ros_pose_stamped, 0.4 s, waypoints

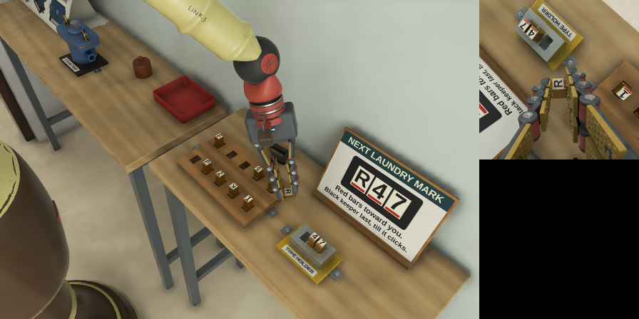R 664 -281 126, 9 -35 -93, -83 48 -26, 17. Camera 330 -718 801, 31 60 -74, 89 -46 0
pose: {position: {x: 0.6645, y: -0.2813, z: 0.1257}, orientation: {x: 0.476, y: -0.860, z: 0.178, w: 0.044}}
gripper: {position: 0.0170}

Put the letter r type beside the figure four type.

pose: {position: {x: 0.6638, y: -0.3260, z: 0.1257}, orientation: {x: 0.661, y: -0.681, z: 0.273, w: 0.154}}
gripper: {position: 0.0092}
